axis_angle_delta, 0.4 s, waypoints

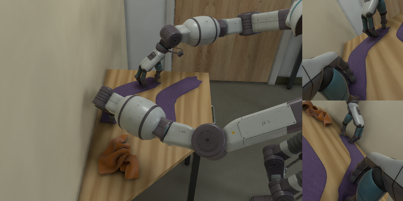R 736 -293 801, 2 1 -100, 87 50 2, 40, tips 21 26 153, 30 87 154, 6 87 154. L 898 -62 802, 2 -3 -100, -25 97 -3, 39, tips 21 -27 153, 30 -86 154, 6 -85 154. Base. Camera 655 1050 2010, 4 -71 -71, -100 -6 0

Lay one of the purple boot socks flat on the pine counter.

right position: 0.7 0.3 -0.5; rotation: 0.77 -0.64 0.01 0.4; gripper: 2.8; thumb: 0.1 0.7 0.0; index: 0.0 -0.7 0.0; middle: 0.0 -0.6 0.1
left position: 0.3 -0.6 -0.5; rotation: -0.99 0.07 -0.08 0.5; gripper: 2.5; thumb: 0.1 -0.8 0.0; index: 0.0 0.6 0.0; middle: 0.0 0.8 0.0
base: 0.0 0.0 0.0
